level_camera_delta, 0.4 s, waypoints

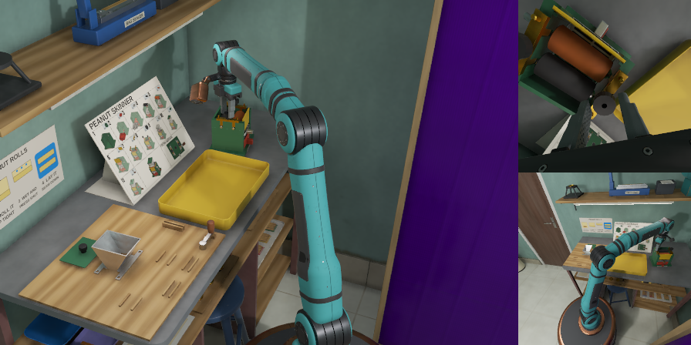R -90 975 1932, 0 100 0, 61 0 -79, 36. Base. Camera 1146, 1 54 84, 100 -2 0

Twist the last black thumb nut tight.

R500500500500381500500 B500500500
